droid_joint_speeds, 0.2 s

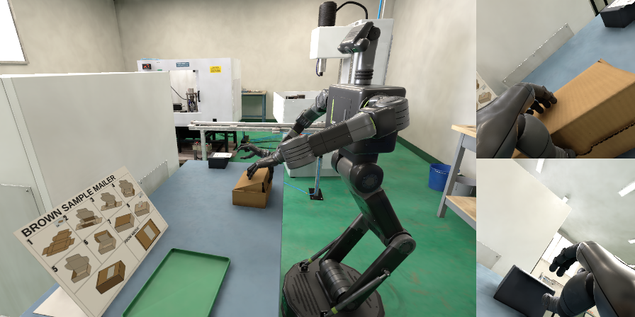R joints 3 65 -51 78 -88 -65 162, 442 -526 886, 89 -20 -41, 40 -9 91, 36, tips 15 22 124, 24 72 125, 6 72 125, -10 40 66, -21 39 59. L joints 73 8 -109 109 15 -79 99, 383 -100 904, 20 -8 -98, -92 33 -21, 80, tips 16 -1 124, 21 -96 125, 4 -96 125, -13 -92 121, -28 -92 108. Torso joints 375. Base. Camera 565 980 1409, -7 -94 -34, -100 8 -2

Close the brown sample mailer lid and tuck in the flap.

[0.00, 0.00, 0.00, 0.01, 0.00, 0.00, 0.00, 0.63, 0.000, 0.000, 0.000, 0.000, 0.000, 0.000, 0.000, 0.000, 0.000, 0.000, 0.000, 0.000, 0.000, 0.000, 0.000, 0.00, 0.00, 0.00, 0.00, 0.00, 0.00, 0.00, 0.10, -0.001, 0.007, 0.000, 0.000, 0.000, 0.000, 0.000, 0.000, 0.000, 0.000, 0.000, 0.000, -0.001, -0.005, -0.003, 0.000, 0.000, 0.000, 0.00]
